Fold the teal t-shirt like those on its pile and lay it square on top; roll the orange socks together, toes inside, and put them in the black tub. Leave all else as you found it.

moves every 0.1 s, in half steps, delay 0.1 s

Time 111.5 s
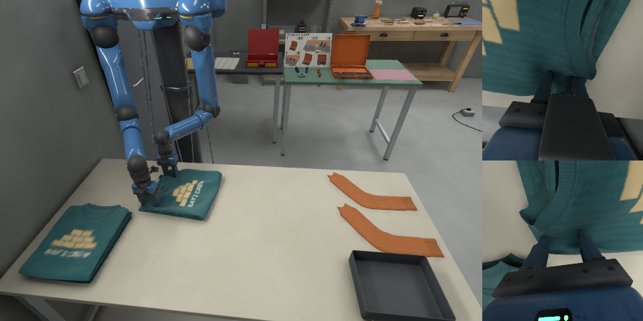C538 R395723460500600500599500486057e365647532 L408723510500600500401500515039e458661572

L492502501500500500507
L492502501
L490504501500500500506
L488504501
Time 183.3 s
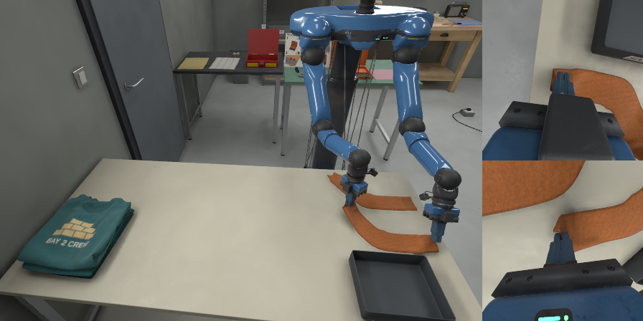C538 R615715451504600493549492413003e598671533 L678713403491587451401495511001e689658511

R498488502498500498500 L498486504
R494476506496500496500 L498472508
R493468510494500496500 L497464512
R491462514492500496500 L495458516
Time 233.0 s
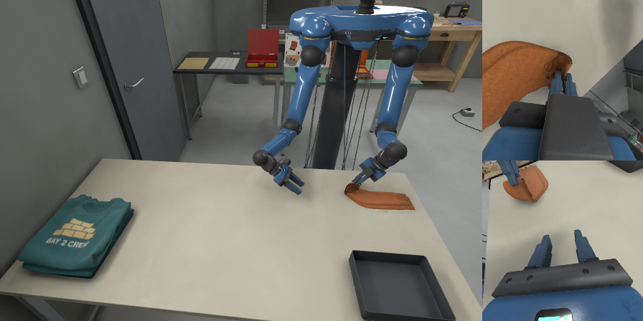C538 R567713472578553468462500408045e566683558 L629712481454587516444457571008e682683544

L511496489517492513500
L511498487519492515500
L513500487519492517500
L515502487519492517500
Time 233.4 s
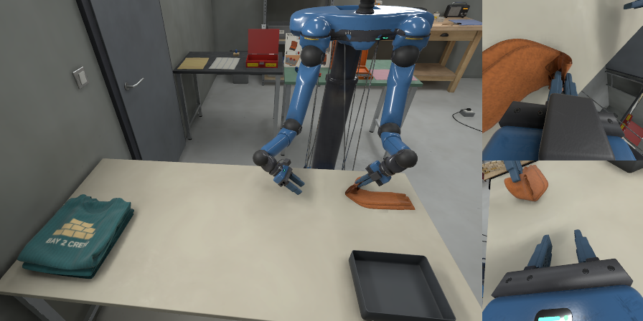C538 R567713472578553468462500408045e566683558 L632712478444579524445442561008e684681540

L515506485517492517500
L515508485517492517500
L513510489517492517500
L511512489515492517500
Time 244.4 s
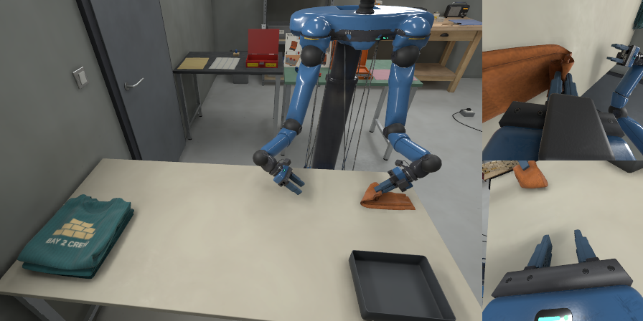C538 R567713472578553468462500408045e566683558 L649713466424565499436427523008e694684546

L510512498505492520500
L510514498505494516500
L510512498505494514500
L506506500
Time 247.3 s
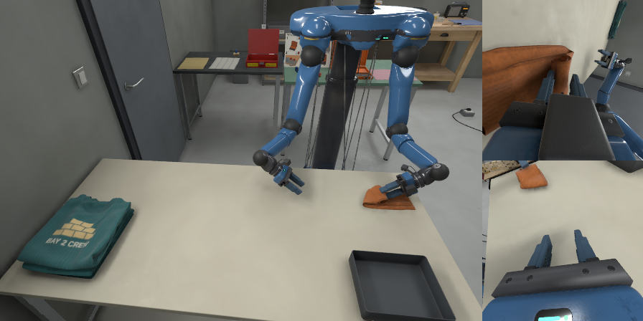C538 R567713472578553468462500408045e566683558 L655716466414551496449415513033e698685548

L522488501498500494500
L526486503498502492503
L526484503498502490504
L518484501497502486500
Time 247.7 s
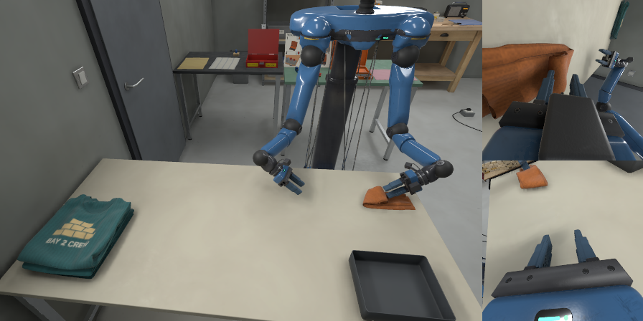C538 R567713472578553468462500408045e566683558 L660713466416554495446417514033e699685548

L510486500497502484506
L502486500495504480500
L494486500493504474503
L486486503493504470500
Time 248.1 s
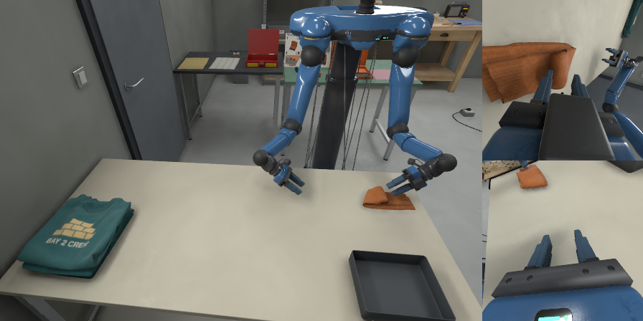C538 R567713472578553468462500408045e566683558 L663710466423564495436425518039e699685547

L484486503490504468503
L480486501490506466500
L476488501492506466503
L476490501492506466500
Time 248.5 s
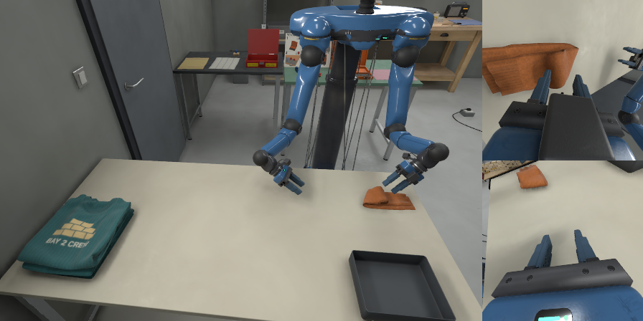C538 R567713472578553468462500408045e566683558 L659707466440580492421444525046e695685547

L476492501490506466503
L478496501490506466500
L480498503490504466504
L482500501490504468500
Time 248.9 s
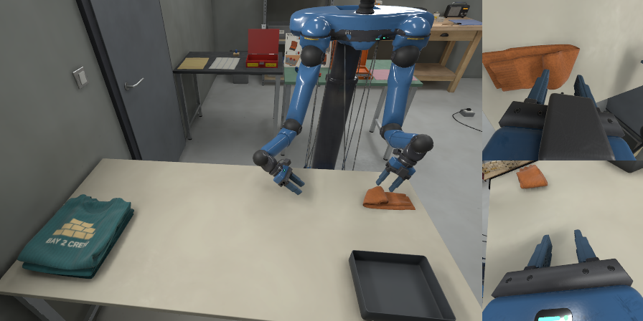C538 R567713472578553468462500408045e566683558 L654706467462592489411467532052e689684545

L482500501492506468503
L482502503492506468500
L482504501493504470503
L484504501493504472500
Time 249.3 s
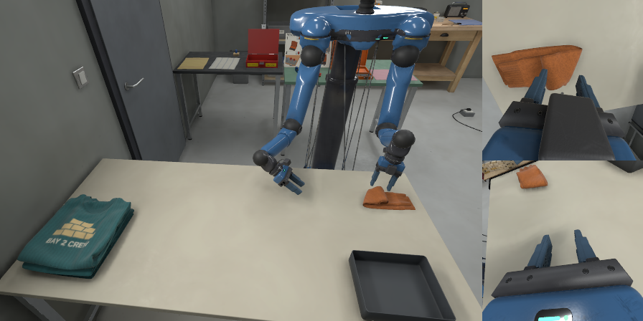C538 R567713472578553468462500408045e566683558 L650706467485597483407492537059e682683545

L484504501493504474500
L486506503493504476500
L488508501493504480504
L490508500495502482500
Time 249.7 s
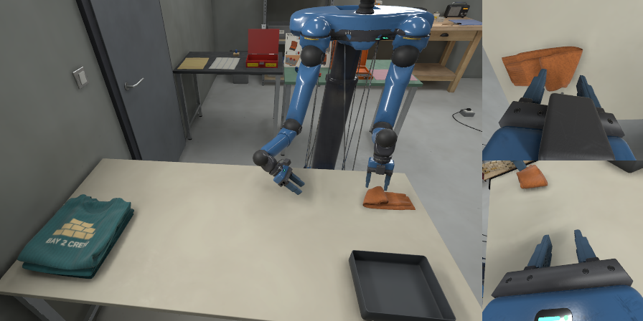C538 R567713472578553468462500408045e566683558 L646707467504597478409513539062e677682545

L490506500497502484500
L494502502498502490500
hold
hold
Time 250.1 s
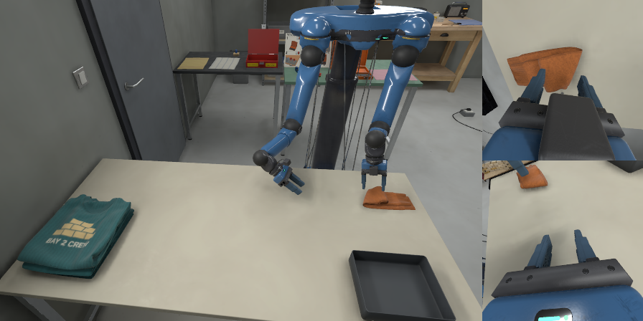C538 R567713472578553468462500408045e566683558 L644708467515596475412524540066e674682546

hold
L508502500502496504506
L514504499504494506515
L518506499506492506500
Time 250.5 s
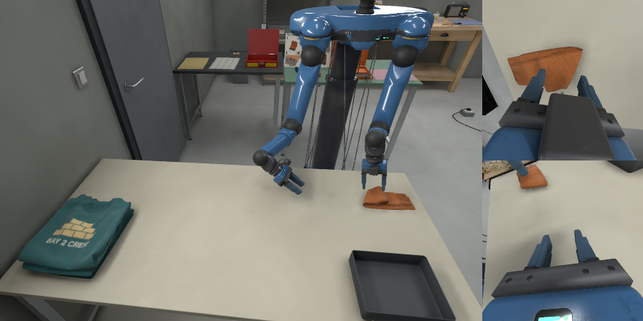C538 R567713472578553468462500408045e566683558 L645709467514596475411523539066e674682546

L520510501506490506526
L520512501506488508500
L516516501506488508512
L508518500506490506500
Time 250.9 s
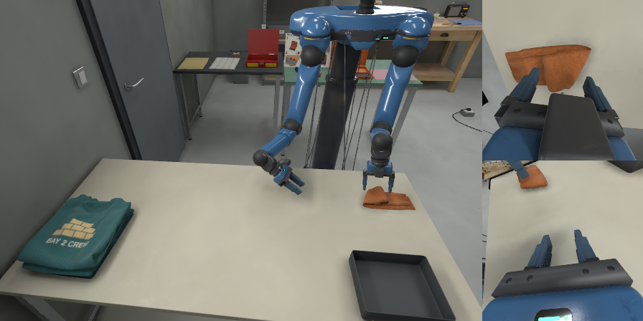C538 R567713472578553468462500408045e566683558 L649711467511598481407517534092e677682545

L502522500504494504500
L500524500
L500526502500498502500
L500526500
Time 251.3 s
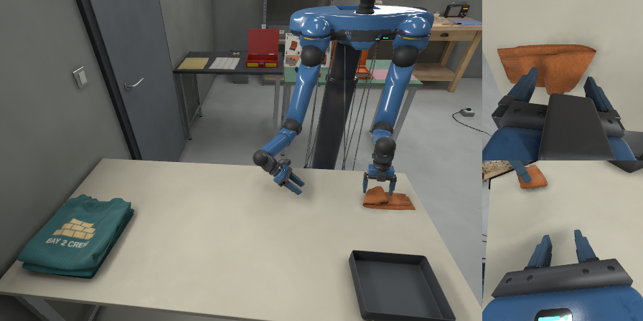C538 R567713472578553468462500408045e566683558 L650716467509598484405513529094e678682545

L502526500
L500524500
L500520500
L500510500500498500500
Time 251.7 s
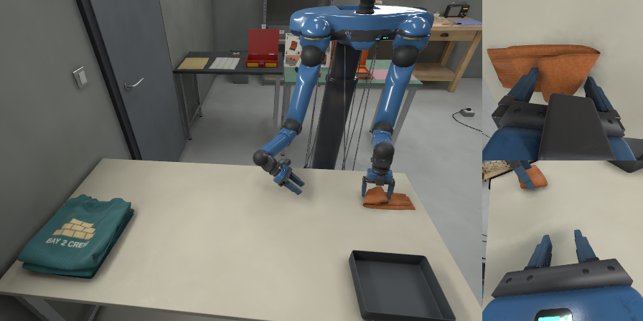C538 R567713472578553468462500408045e566683558 L650721467508598485405512529094e679683546

hold
hold
hold
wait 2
L502500500500500498488
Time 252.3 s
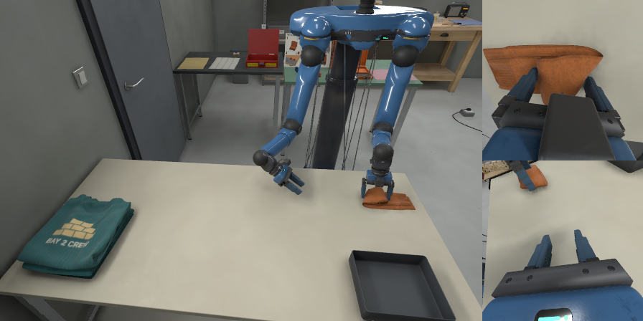C538 R567713472578553468462500408045e566683558 L650723467508598485405512528094e679683547

L506500500500500496477
L506500498500498494500
L506498498498496492465
L506498498498496492500
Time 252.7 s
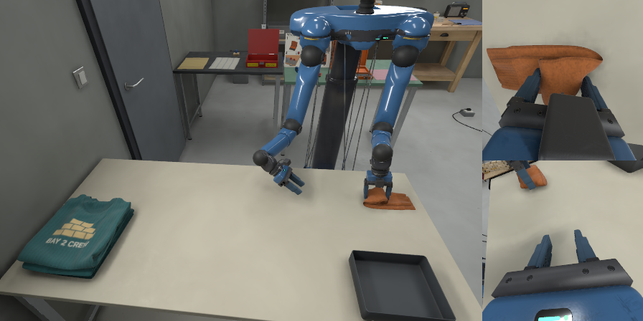C538 R567713472578553468462500408045e566683558 L651723467512598484405516527071e678683546

L506500500498498494490
L508500500498498494490
L508500500498496494490
L508500498500496492490
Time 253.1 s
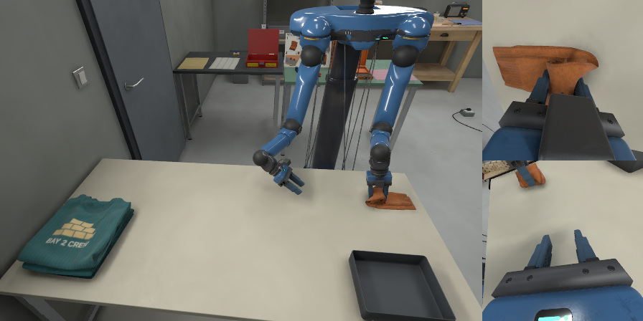C538 R567713472578553468462500408045e566683558 L653723466517597483405521524044e678683546

L506500498500498492490
L506498498498498494490
L506498498498498494490
L504500500
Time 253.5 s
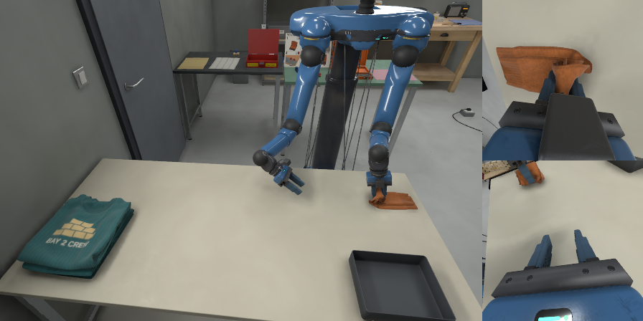C538 R567713472578553468462500408045e566683558 L654723466522596482406526522025e677682546

L502500500500498498497
hold
L500500500500500500490
L500500500500500500490
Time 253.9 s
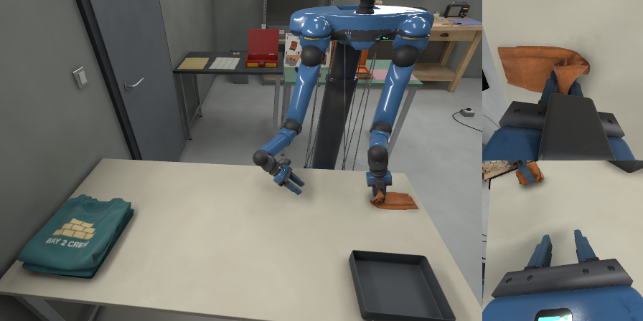C538 R567713472578553468462500408045e566683558 L655723466524595482406527521018e677682546

hold
hold
L500500500500500500491
L500500500500500500491
L500500500500500500492
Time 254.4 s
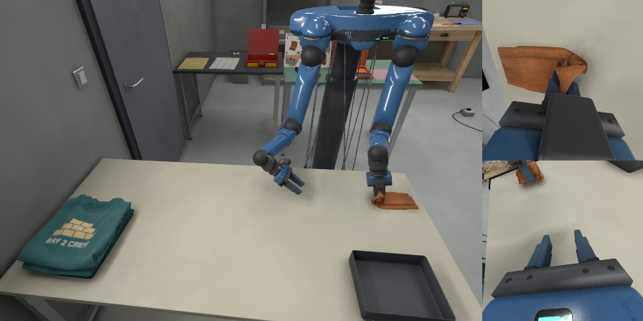C538 R567713472578553468462500408045e566683558 L655722466524595482406527521015e677682546

L500500502500500500492
L500500502500500500492
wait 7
L502500500502500508500
L504498500503500516500
L506496498503500520500
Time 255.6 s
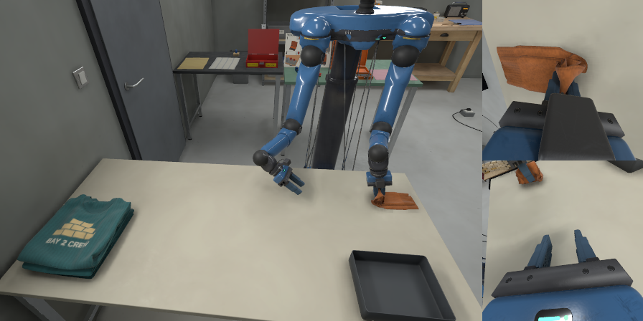C538 R567713472578553468462500408045e566683558 L655722466522596483405525521015e677682546

L506494500503500522500
L508494500503498526500
L508494498503498528500
L508492498503498530500
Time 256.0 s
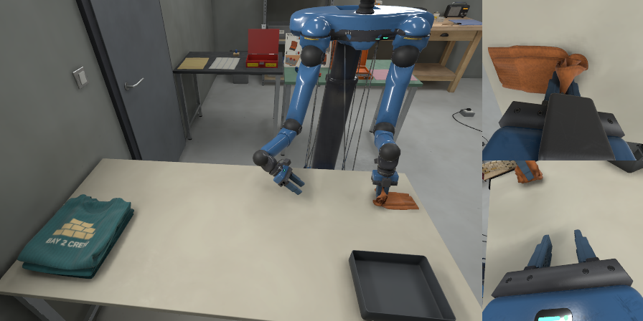C538 R567713472578553468462500408045e566683558 L656721466505599485403508521015e681683546

L508492500504498534500
L510494500506500536500
L512494499506500536500
L512492499504498536500
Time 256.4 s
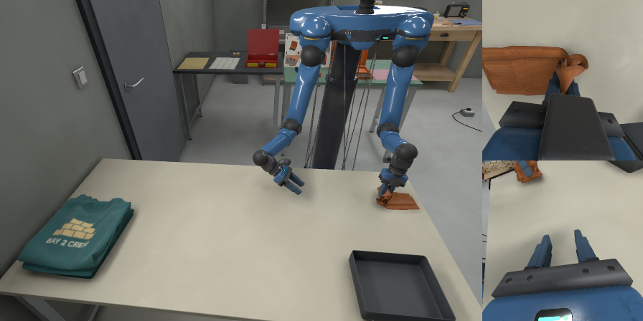C538 R567713472578553468462500408045e566683558 L658720465481598489403484520015e687684547

L512490499504498534500
L512490501506500536500
L514492501506500536500
L514494499504498536500
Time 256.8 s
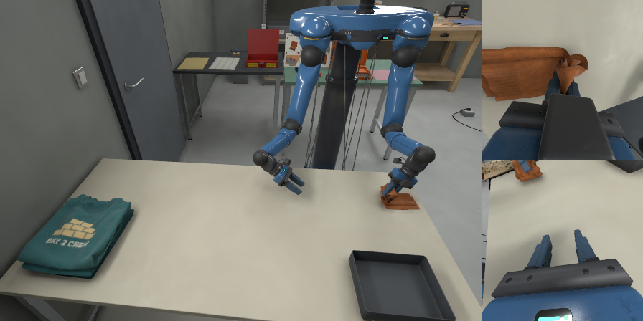C538 R567713472578553468462500408045e566683558 L661718465456590492411458518015e692685547

L514496499504498534500
L514498499506500532500
L514498499506500532500
L514498499505500530500
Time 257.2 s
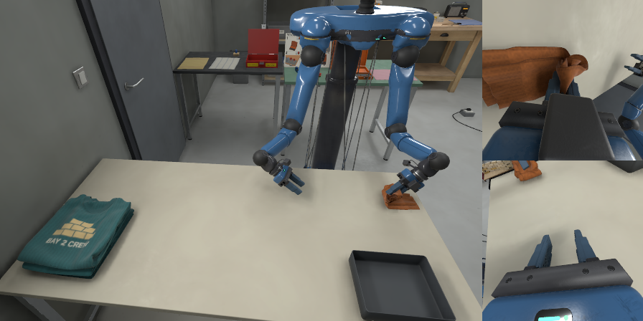C538 R567713472578553468462500408045e566683558 L664717465435576495424436515015e697685547

L512500499505500526500
L512500499505502524500
L512498499505502522500
L510498500505502520500
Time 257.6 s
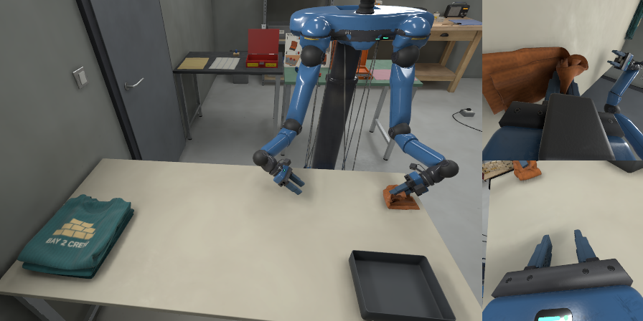C538 R567713472578553468462500408045e566683558 L667717465421561498439422513014e701684545

L508500500503500516500
hold
L502500500500500504500
hold
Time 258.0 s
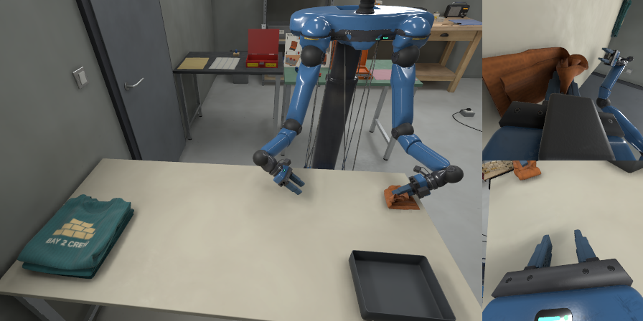C538 R567713472578553468462500408045e566683558 L668717465415552499448415511014e703683543

hold
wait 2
L504498500
L510498500500500500510
L512500499500500500504
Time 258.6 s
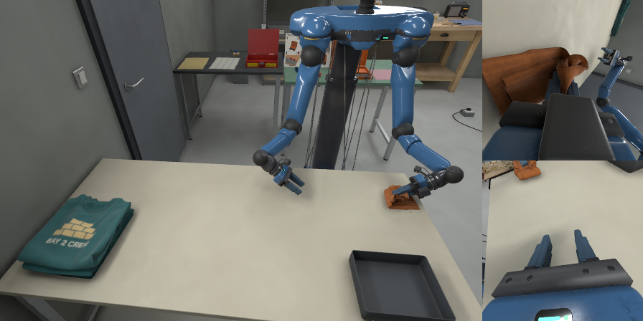C538 R567713472578553468462500408045e566683558 L669717464414552500449415511014e703683543

L510502500500500500516
L504498500
L498492500500500500517
L494490502
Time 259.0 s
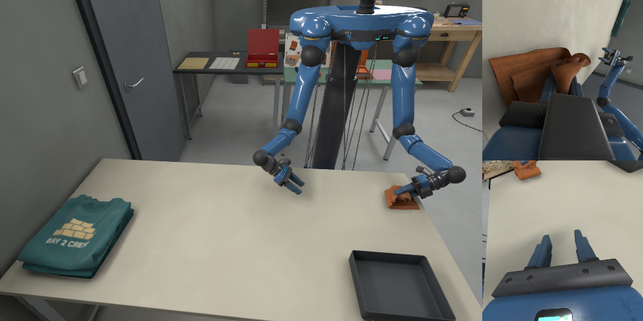C538 R567713472578553468462500408045e566683558 L671717464415552499448415511023e703682543

L492488502500500500522
L494486502
L500486502
L508488502
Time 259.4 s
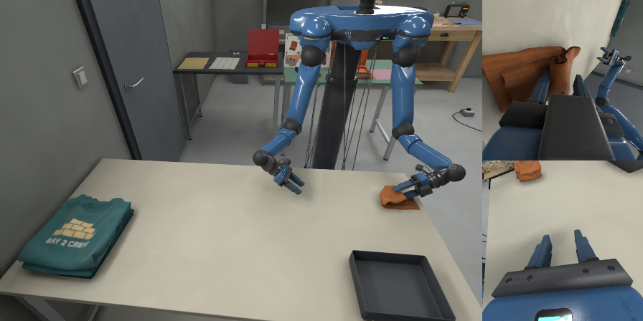C538 R567713472578553468462500408045e566683558 L669715465415552499448415511047e703683543

L514488501
L518486499500500498500
L522486499500500496503
L526486501498500494500
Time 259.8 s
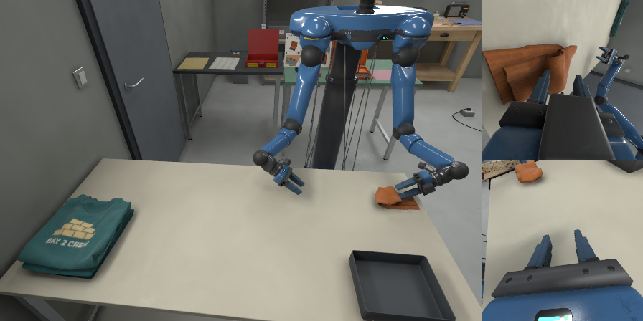C538 R567713472578553468462500408045e566683558 L672712465415553499448416511047e704682543

L526486503498500492504
L524484501498500492500
L522484501498500490508
L514486499495498484500
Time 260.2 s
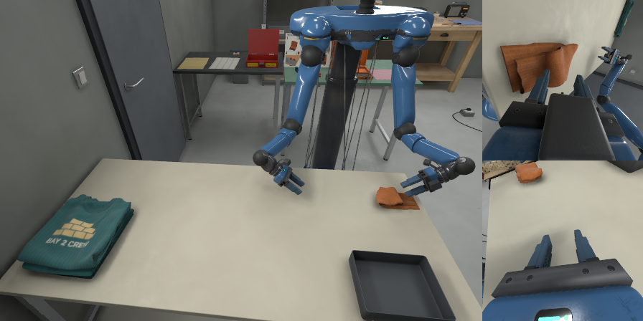C538 R567713472578553468462500408045e566683558 L678709465418557498443419513051e705682543

L508486500493496478504
L504486500491494472500
L502486500489494471505
L502486500486494469500
